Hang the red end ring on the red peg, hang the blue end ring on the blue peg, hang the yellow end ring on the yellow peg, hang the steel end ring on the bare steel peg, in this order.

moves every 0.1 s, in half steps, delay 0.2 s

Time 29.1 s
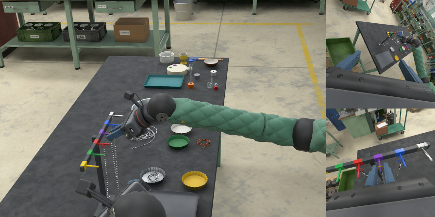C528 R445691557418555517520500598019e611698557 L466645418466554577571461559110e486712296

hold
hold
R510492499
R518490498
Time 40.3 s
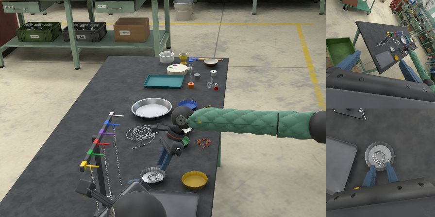C528 R484750591457589484465500594029e630696565 L466645418466554577571461559110e487712296

hold
hold
hold
hold
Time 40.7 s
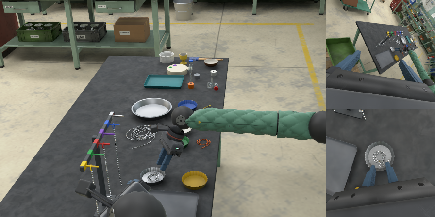C528 R484750591457589484465500594029e630696565 L466645418466554577571461559110e487712296

hold
hold
hold
hold
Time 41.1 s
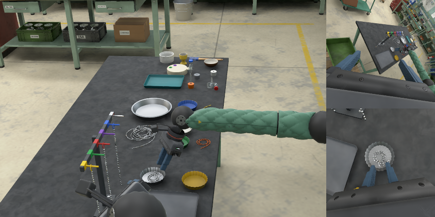C528 R484750591457589484465500594029e630696565 L466645418466554577571461559110e487712296

hold
R498502498500506500500
R492508497500512502495
R487516495500518504500
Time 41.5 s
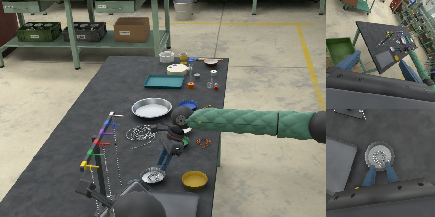C528 R484750591457589484465500594029e630696565 L466645418466554577571461559110e487712296

R489522495500520504500
R494524497500514502500
R498520498
R500518500
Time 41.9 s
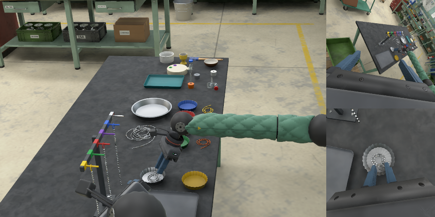C528 R481754590454588490477499597024e629698564 L466645418466554577571461559110e486712296

R502516500
hold
hold
hold
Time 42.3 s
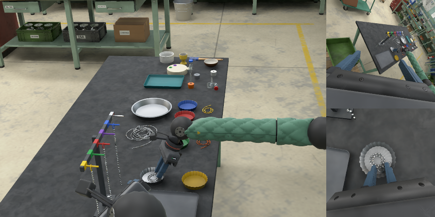C528 R481759590454588490478499598024e629700562 L466645418466554577571461559110e486712296

R502498500500500502494
hold
R502498500500500500494
hold
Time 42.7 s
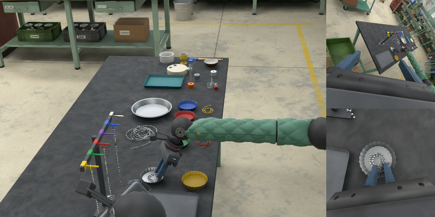C528 R481759590453588490478499598019e629700562 L466645418466554577571461559110e486712296

R502498500500500500494
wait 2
R504482500
R504464500
R502454500504498502500
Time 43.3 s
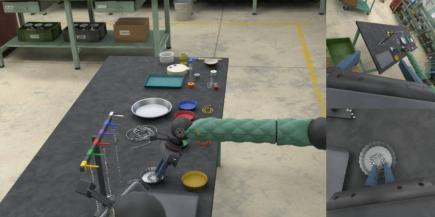C528 R481759590454588490478499598018e629700562 L466645418466554577571461559110e486712296

R502454498506492503500
R500448498513484505500
R500440498519476508500
R500436496525470511500
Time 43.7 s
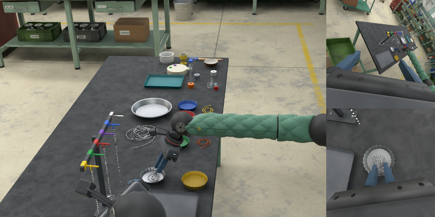C528 R481751590453588492476496597018e630698564 L466645418466554577571461559110e486712296

R500434496530464513500
R500432496536454514500
R497434494542448516500
R497436492546444519500
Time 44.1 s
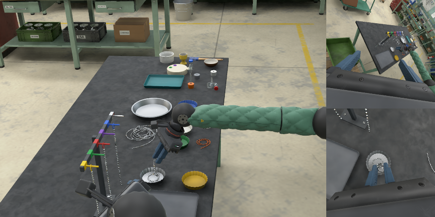C528 R480739590448585497457478588018e634693568 L466645418466554577571461559110e486712296

R497436494546444519500
R497438494548444519500
R495438494548444517500
R493438495550448517500
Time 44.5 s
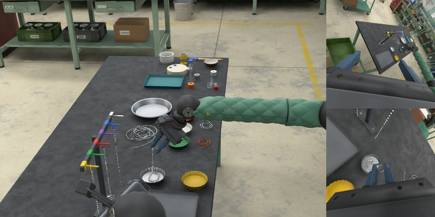C528 R479728589440580501436451559018e639687571 L466645418466554577571461559110e487712296

R489434493552450517500
R489434491556452516500
R487436491556452514500
R485438492558454514500
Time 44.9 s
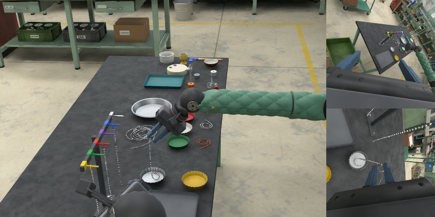C528 R477713587429570503430429502018e642682574 L466645418466554577571461559110e487712296

R483438492562456514500
R483446492562460514500
R481452492562462514500
R477458494552468513500
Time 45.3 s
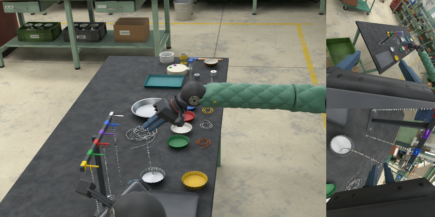C528 R473701585421561506445433451018e643676576 L466645418466554577571461559110e487712296

R472462497543474510500
R470470497537478508500
R470480497533482507500
R476490501521488506500
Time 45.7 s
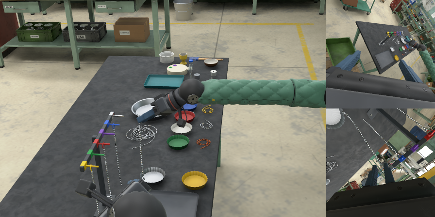C528 R468692584415551508466455417018e642672577 L466645418466554577571461559110e487712296

R480494500510494503500
R482496502
R484496502
R492496501
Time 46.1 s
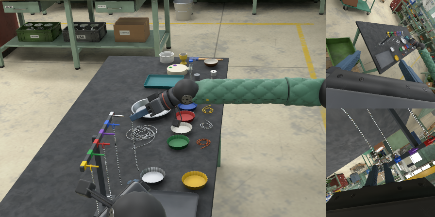C528 R462690584412547508475469408018e637670576 L466645418466554577571461559110e486712296

hold
hold
hold
hold
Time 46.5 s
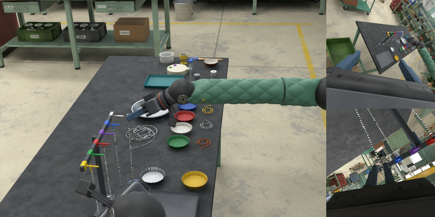C528 R459690585412547508475469408018e634670576 L466645418466554577571461559110e486712296

hold
R496498500
R488498501
R478498502
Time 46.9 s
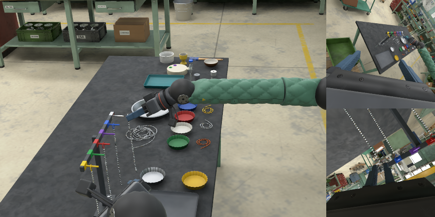C528 R459690585412547508475469408018e634670576 L466645418466554577571461559110e487712296

R470496503
R470498503
R474498505
R482502504
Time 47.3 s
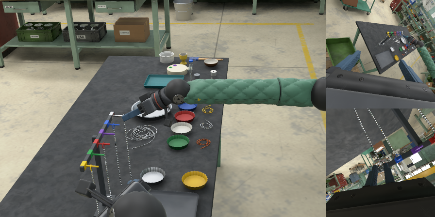C528 R454690585412547508476469408018e629669574 L466645418466554577571461559110e487712296

R490502501500500500510
R498502502
hold
hold
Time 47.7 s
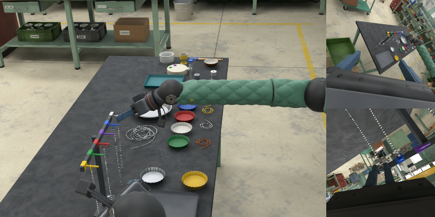C528 R449691586412547508475469408018e625669573 L466645418466554577571461559110e486712296

hold
hold
hold
hold
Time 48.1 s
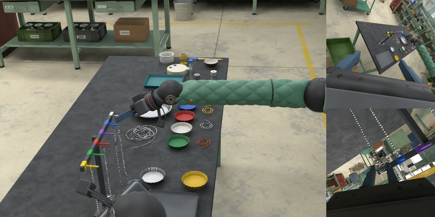C528 R449691586412547508475469408028e624669573 L466645418466554577571461559110e486712296

hold
R516496496
R530496495
R552496493
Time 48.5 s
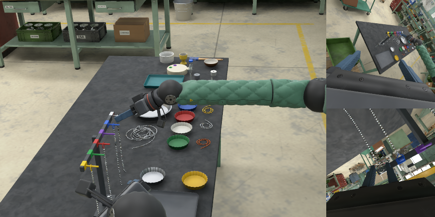C528 R449691586412547508475469408028e624669573 L466645418466554577571461559110e487712296

R571494488500500500512
R587486487
R591476484500500502529
R587468485
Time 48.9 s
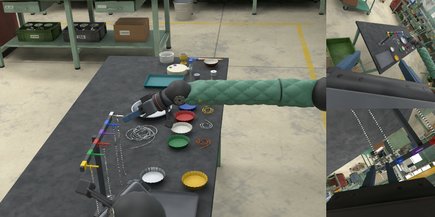C528 R458691585412547508475470408028e634670575 L466645418466554577571461559110e486712296

R575468486500498500507
R555472490
R535482492
hold
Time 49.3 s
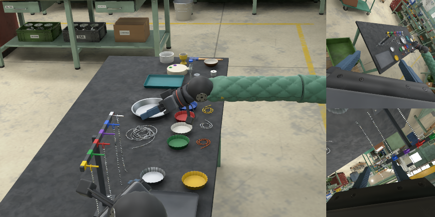C528 R476686582412547508475470408063e651669579 L466645418466554577571461559110e487712296

R506496499
hold
hold
R506496499
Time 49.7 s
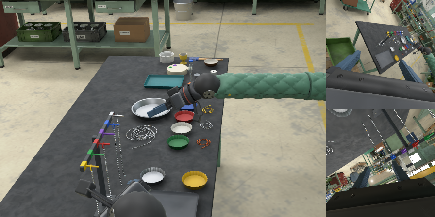C528 R480684581412547508476470408063e655668579 L466645418466554577571461559110e487712296

hold
hold
hold
hold
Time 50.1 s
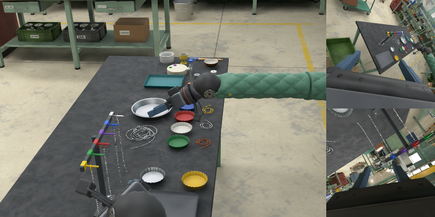C528 R480684581412547508476470408063e655668579 L466645418466554577571461559110e487712296

hold
hold
hold
hold
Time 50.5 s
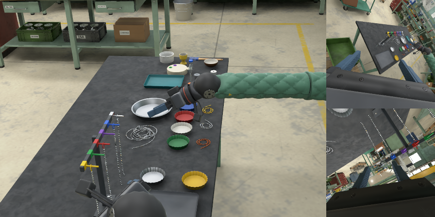C528 R480684581412547508476470408063e655668579 L466645418466554577571461559110e487712296

hold
hold
hold
hold
hold
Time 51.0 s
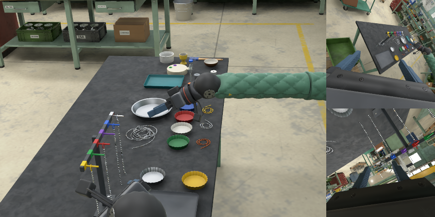C528 R480684581412547508476470408063e655668579 L466645418466554577571461559110e487712296

hold
hold
hold
hold
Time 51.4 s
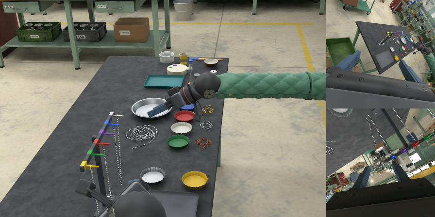C528 R480684581412547508476470408063e655668579 L466645418466554577571461559110e487712296

hold
hold
hold
hold
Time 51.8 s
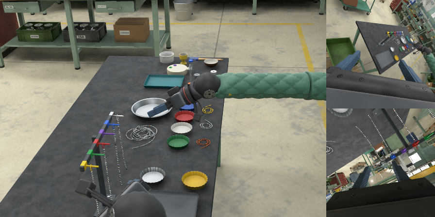C528 R480684581412547508476470408063e655668579 L466645418466554577571461559110e487712296

done
